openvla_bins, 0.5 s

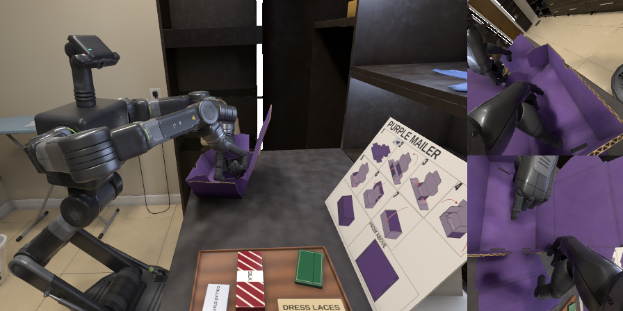R -9 80 870, 7 100 0, 73 -5 68, 27, tips 16 17 107, 16 76 107, 6 43 74, -10 40 67, -21 39 60. L -33 68 1060, 13 92 37, 13 -39 91, 70, tips 15 13 123, 15 -101 125, 6 -44 75, -10 -40 66, -21 -39 60. Base. Camera 484, -4 -92 -39

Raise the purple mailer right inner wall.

107 132 133 128 128 128 73 128 128 128 128 129 128 128 128 128 128 128 128 128 128 128 128 128 128 128 128 128 146 128 128 128 128 128 128 128 128 128 128 128 128 128 128 128 128 128 128
